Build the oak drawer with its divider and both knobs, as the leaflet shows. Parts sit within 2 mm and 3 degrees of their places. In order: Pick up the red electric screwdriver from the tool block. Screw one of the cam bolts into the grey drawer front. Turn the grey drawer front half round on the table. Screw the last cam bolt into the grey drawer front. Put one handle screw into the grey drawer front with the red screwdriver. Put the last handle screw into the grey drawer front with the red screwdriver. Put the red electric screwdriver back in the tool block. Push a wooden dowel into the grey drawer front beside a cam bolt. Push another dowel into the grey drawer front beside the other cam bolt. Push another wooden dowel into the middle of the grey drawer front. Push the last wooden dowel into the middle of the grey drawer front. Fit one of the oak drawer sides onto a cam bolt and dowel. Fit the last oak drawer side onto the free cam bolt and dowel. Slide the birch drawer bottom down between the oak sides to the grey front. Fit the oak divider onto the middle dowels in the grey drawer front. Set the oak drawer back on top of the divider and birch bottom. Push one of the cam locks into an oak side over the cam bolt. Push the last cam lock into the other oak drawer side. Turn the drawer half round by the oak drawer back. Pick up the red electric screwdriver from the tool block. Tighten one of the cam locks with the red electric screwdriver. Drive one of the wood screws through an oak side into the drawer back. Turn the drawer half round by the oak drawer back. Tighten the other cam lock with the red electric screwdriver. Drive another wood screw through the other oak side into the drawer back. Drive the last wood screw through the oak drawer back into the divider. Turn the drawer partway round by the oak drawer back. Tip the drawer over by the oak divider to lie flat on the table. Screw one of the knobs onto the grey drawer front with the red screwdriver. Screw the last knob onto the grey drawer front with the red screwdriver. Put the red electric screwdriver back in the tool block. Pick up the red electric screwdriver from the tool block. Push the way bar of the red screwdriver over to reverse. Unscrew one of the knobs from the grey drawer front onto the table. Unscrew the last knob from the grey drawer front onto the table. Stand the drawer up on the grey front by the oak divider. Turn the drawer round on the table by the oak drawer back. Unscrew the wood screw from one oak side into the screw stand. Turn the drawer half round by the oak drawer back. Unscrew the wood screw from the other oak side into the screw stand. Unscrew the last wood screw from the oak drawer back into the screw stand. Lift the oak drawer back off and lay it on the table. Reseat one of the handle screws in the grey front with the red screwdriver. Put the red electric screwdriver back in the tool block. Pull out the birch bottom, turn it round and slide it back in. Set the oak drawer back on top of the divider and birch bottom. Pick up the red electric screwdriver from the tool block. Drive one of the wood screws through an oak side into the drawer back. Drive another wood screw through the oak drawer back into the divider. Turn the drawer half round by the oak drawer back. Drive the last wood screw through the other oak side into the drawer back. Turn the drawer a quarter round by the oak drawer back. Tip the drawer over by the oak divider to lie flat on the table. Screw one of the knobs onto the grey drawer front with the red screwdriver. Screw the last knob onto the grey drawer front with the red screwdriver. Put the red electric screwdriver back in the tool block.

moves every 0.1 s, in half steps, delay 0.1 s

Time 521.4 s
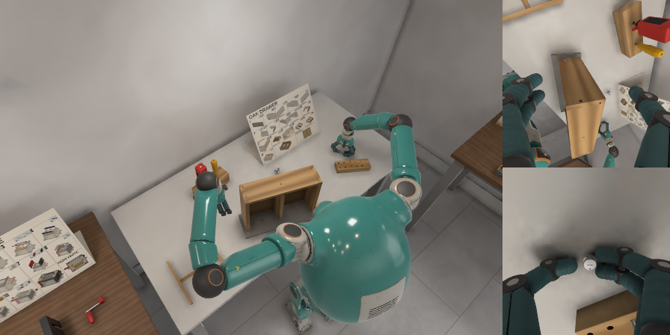C554 R619852532501600499592499461020t500481629i512518630m488518630e650747484 L465768412511593535472470591110t500565645i512437647m488437647e465725318

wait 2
R500498500
R502496500e508504500
R502494500e513506499
R502496500e511504498
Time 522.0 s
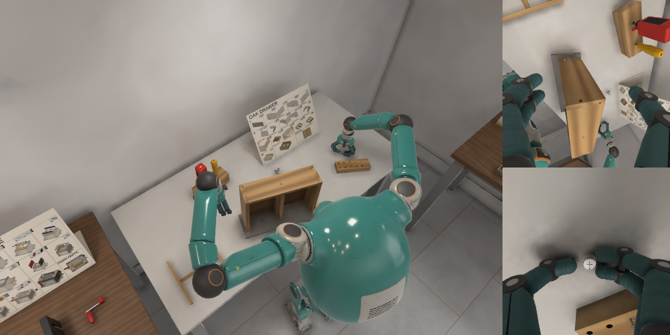C554 R619851532501600499592499461020t500481629i512518630m488518630e650747484 L465768412511593535472470591110t500565645i512437647m488437647e465725318

Re504502499
R500500500
hold
hold
